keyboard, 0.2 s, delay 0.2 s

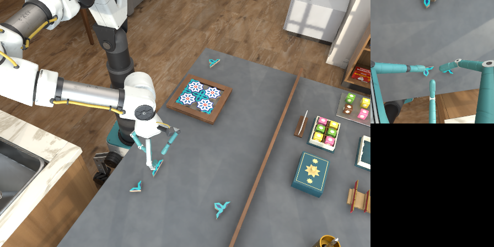R -90 859 540, 11 98 -15, -89 3 -46, 37, tips 0 -25 167, 22 12 168, -21 13 168. Base. Camera 967, 0 78 63, 100 0 0

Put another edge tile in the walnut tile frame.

> d1 r1 w3 B 0 2 0.0
